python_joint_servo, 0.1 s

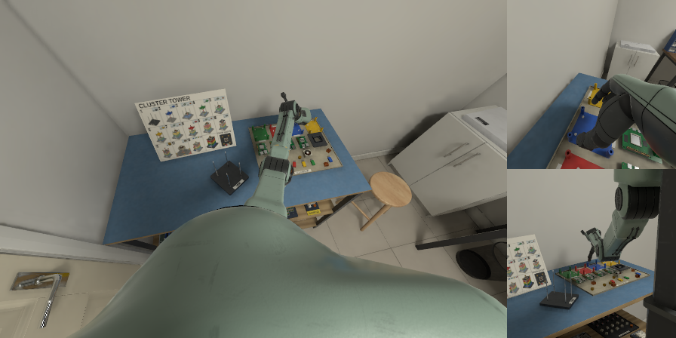R joints 26 48 48 -25 -57 79, 808 -417 66, 48 1 -88, 2 -100 0, 51, tips 19 8 149, 19 104 150, 8 53 89, -13 48 80. Torso joints 646. Base. Camera 97 -14 761, 52 -11 -85, -20 -98 0
arm.servo_j([0.459, 0.831, 0.835, -0.442, -0.996, 1.376])
arm.gripper.move(0.051)
arm.move_thumb(0.019, 0.008, 0.149)
arm.move_index(0.019, 0.104, 0.150)
arm.move_middle(0.008, 0.053, 0.089)
arm.move_ring(-0.013, 0.048, 0.080)
torso.move(0.646)
base.move(0.000, 0.000, 0.000)

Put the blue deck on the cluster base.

arm.servo_j([0.465, 0.833, 0.817, -0.461, -0.984, 1.393])
arm.gripper.move(0.052)
arm.move_thumb(0.019, 0.008, 0.148)
